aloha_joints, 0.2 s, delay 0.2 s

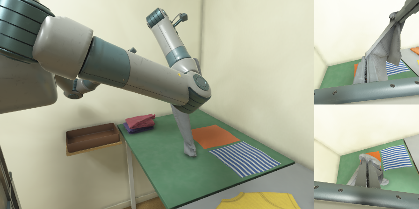R joints 62 10 -49 111 22 -108 88, 709 -6 1278, 73 10 -67, -30 -84 -45, 3. L joints 30 36 -41 131 6 -66 44, 663 142 1189, 90 -28 -33, -30 -95 1, 3. Torso joints 909. Base. Camera 62 -746 1414, 50 80 -33, 84 -54 -3
[0.521, 0.628, -0.708, 2.286, 0.106, -1.158, 0.769, 0.02, 1.076, 0.172, -0.848, 1.945, 0.381, -1.884, 1.532, 0.03, 0.909, 0.000, 0.000, 0.000]

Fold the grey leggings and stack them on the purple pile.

[0.692, 0.721, -0.676, 2.346, 0.412, -1.286, 0.745, 0.00, 1.077, 0.223, -0.891, 1.976, 0.378, -1.800, 1.443, 0.00, 0.910, 0.000, 0.000, 0.000]
